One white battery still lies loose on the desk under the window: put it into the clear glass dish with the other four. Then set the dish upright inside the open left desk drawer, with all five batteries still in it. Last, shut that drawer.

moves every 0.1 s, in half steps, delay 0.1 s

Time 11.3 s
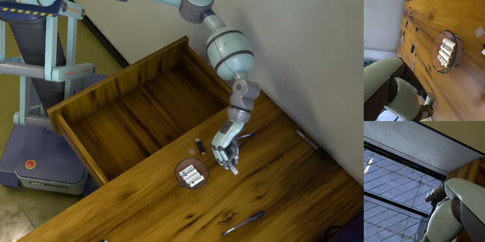C557 R348715424596483479482514403096t515488623i521606624m504606625r487607622e271779505 L548776391534577446585499552001t515465624i516442625m506455564r490458556e521725503

L424498520501524502500
L406506523503530503500
L404510523503530503500e500496492
L417514520501528502500e501488488
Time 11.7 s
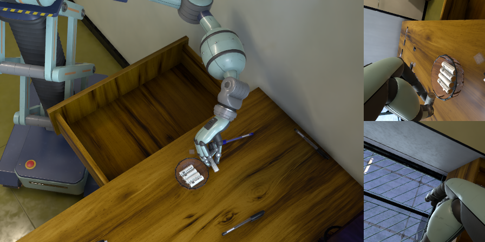C557 R348715424596483479482514403096t515488623i521606624m504606625r487607622e271779505 L534776394525578442592499539001t515465624i516442625m506455563r490458556e520730507

L439514518501520502500e502482486
L461510514501512502500e502484480
L481500509
L491498508499504502500
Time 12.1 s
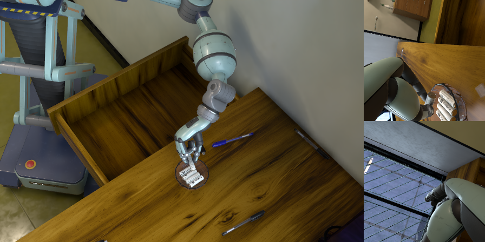C557 R348715424596483479482514403096t515488623i521606624m504606625r487607622e271779506 L520779396515579440597500524001t515465624i516442625m506455563r490458556e520731508

hold
hold
L503506497
L512514489500500500500e502474451
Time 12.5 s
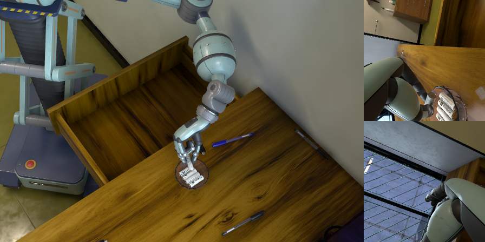C557 R348715424596483479482514403096t515488623i521606624m504606625r487607622e271779506 L520780396514579440597500523001t515465624i516442625m506455563r490458556e520731508

L517518490e498486456
L514520496e495502461
L508522502e492510469
L500518508501500498500e494512477
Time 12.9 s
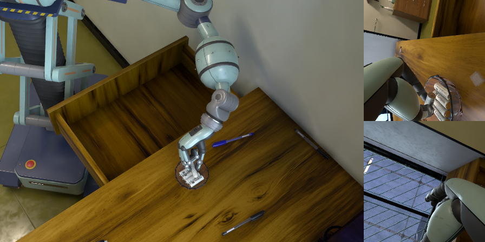C557 R348715424596483479482514403096t515488623i521606624m504606625r487607622e271779506 L523785391514579440597501523001t515465624i516442625m506455563r490458556e520730502

L497514512e494514484
L497506512
hold
hold
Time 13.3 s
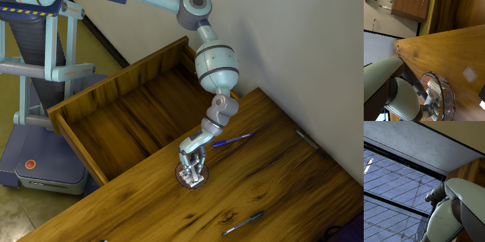C557 R348715424596483479482514403096t515488623i521606624m504606625r487607622e271779506 L523788390514579440597500523001t515465624i516442625m506455563r490458556e520730500

hold
hold
hold
L498496516
